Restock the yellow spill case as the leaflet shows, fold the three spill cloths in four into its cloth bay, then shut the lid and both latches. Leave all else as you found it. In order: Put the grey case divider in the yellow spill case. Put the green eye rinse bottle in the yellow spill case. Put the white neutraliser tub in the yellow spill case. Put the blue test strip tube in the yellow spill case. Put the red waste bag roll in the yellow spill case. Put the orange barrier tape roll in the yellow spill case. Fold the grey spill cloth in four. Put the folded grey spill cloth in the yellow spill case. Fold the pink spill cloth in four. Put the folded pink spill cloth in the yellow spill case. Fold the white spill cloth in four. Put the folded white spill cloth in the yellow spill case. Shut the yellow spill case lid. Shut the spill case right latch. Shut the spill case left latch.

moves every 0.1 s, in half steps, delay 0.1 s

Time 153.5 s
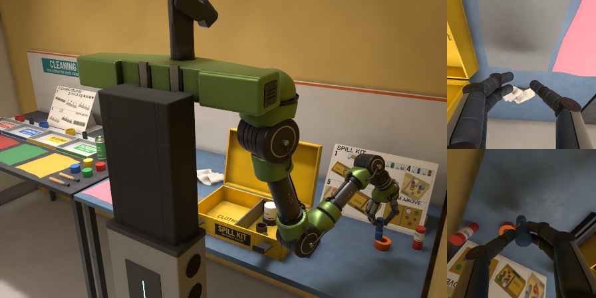C522 R633688544501600500400501490015t500484645i512515647m488517647e553673498 L443672655510598515416500555026t500522646i512479647m488479647e441673572

R371484532499492502500
R369490538501490503500
R373492540501490503500
R372494542501490503500
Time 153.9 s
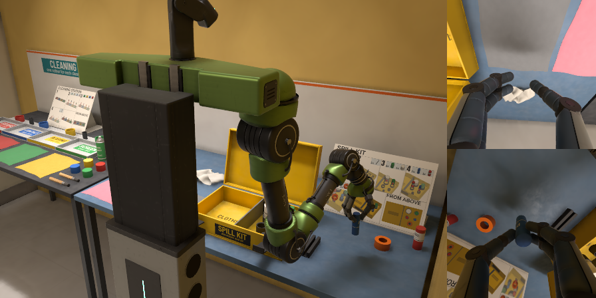C522 R613686550501600500401501486015t500484645i512515647m488517647e543676495 L443672655510598515416500555026t500522646i512479647m488479647e441673572

R372492542499490502500
R372494542499488502500
R372494542500488500500
R372494542502490501500
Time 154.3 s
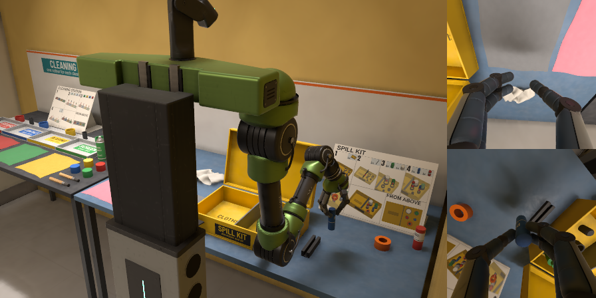C522 R593685557501600500402501480015t500484645i512515647m488517647e536677493 L443672655510598515416500555026t500522646i512479647m488479647e441673572

R373494543502490501500
R376496547501490503500
R378500551499490502500
R386506553499492502500
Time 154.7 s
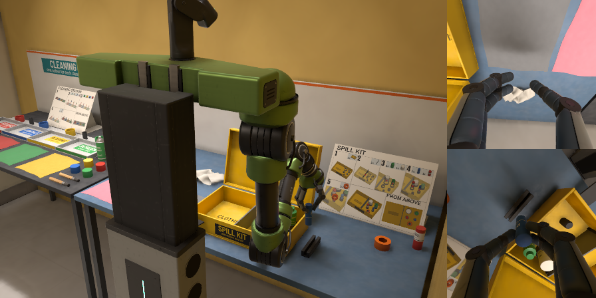C522 R574685564501600500403501475015t500484645i512515647m488517647e532677492 L443672655510598515416500555026t500522646i512479647m488479647e441673572

R398514554499492502500
R416522547
R437534536502496501500
R460544522
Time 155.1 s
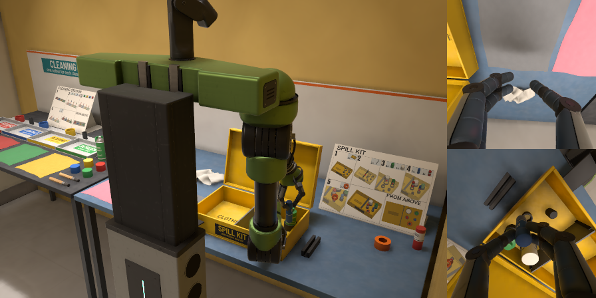C522 R560688572501600499404500471015t500484645i512515647m488517647e530677495 L443673655510598515416500555026t500522646i512479647m488479647e441673572

R479554511502498501500
R492554502
R498550499
R499540497
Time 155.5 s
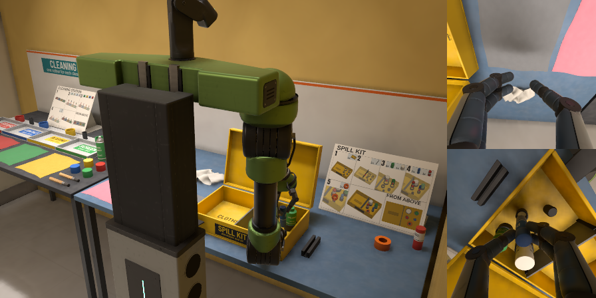C522 R557696574500600500404500471015t500484645i512515647m488517647e529678491 L443673655510598515416500555026t500522646i512479647m488479647e441673572

R499528497
hold
hold
R499502497
